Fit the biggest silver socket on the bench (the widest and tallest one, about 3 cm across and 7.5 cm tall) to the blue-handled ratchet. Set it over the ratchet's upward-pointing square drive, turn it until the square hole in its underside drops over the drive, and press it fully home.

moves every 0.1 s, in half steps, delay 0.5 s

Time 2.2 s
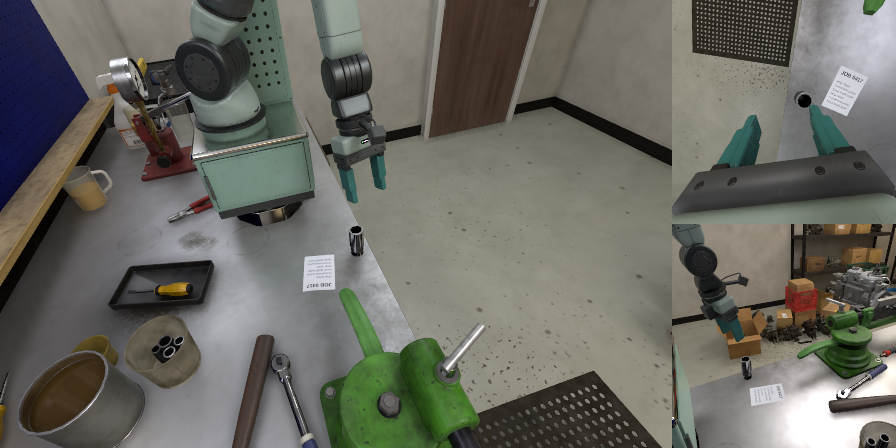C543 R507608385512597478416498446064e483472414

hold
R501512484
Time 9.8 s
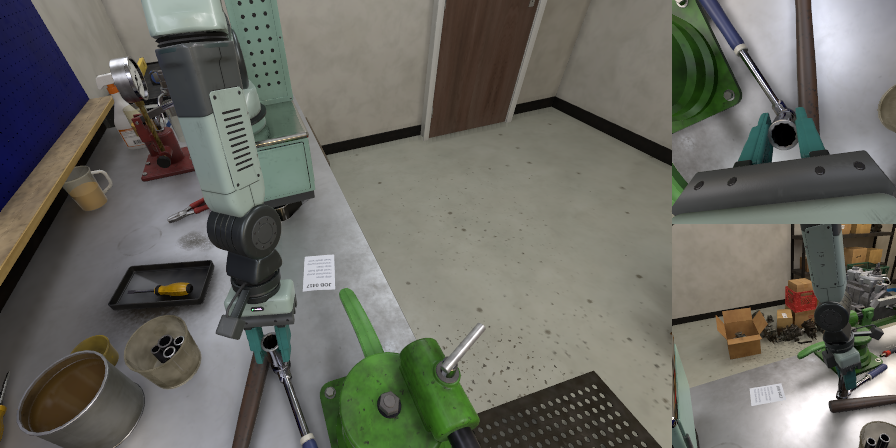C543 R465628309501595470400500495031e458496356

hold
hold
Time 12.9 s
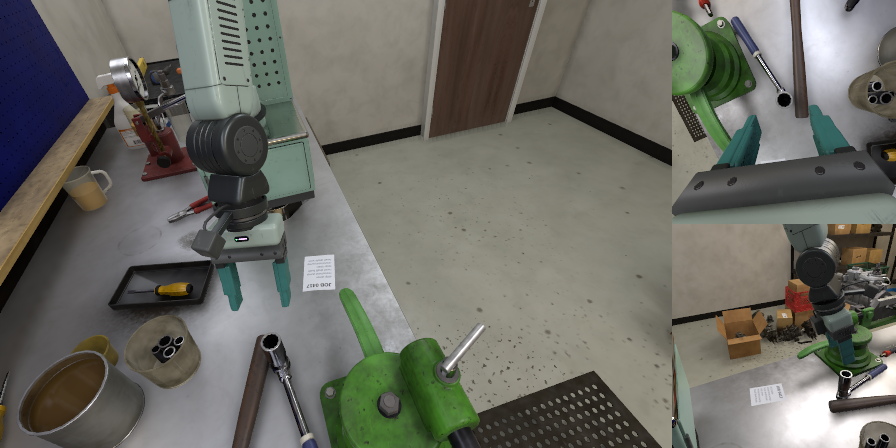C543 R465602318502594466400500495063e462476378

hold
hold
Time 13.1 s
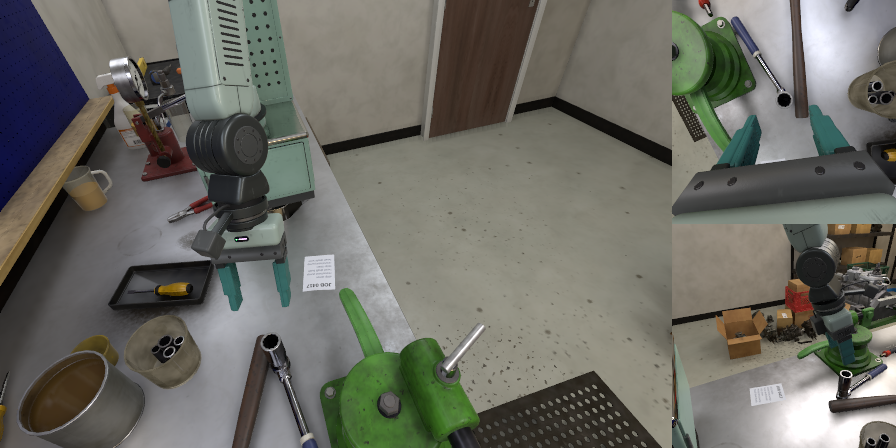C543 R465602318502594466400500495063e462476378

hold
hold
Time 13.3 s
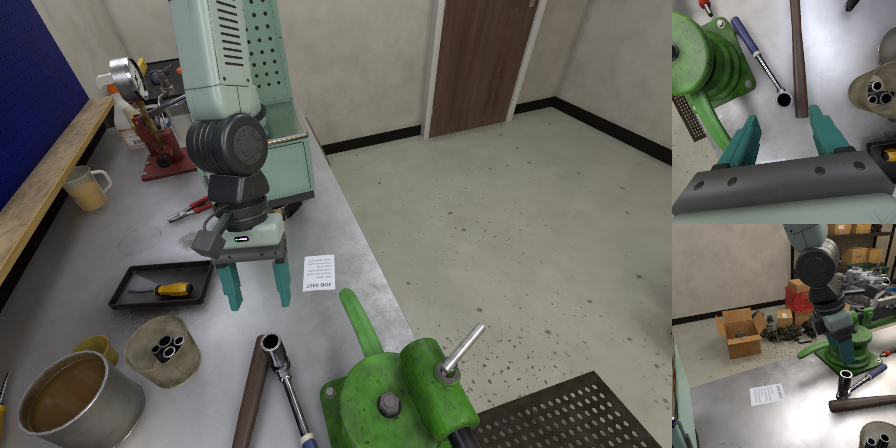C543 R465602317502594466400500495063e462476378

done
